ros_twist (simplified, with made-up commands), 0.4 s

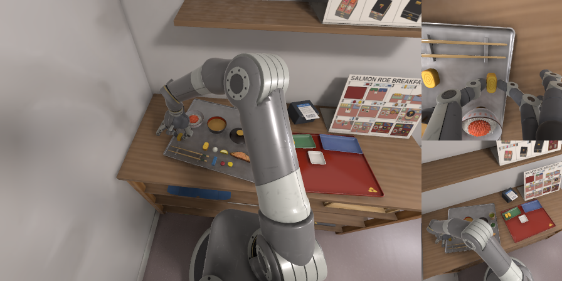R 505 430 50, 1 7 -100, 14 99 7, 19, tips 0 -23 176, 30 106 171, 0 20 177, -30 112 167. Base. Camera 11 171 766, 56 11 -82, 19 -98 0

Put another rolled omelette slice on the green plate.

twist: {linear: {x: 0.020, y: -0.124, z: 0.166}, angular: {x: 0.00, y: -0.01, z: 0.05}}
gripper: {position: 0.005}
thumb: {thumb_x: 0.000, thumb_y: 0.000, thumb_z: 0.000}
index: {index_x: 0.000, index_y: 0.000, index_z: 0.000}
middle: {middle_x: 0.000, middle_y: 0.000, middle_z: 0.000}
ring: {ring_x: 0.000, ring_y: -0.010, ring_z: 0.008}
cmd_vel: {linear: {x: 0.000, y: 0.000}, angular: {z: 0.000}}
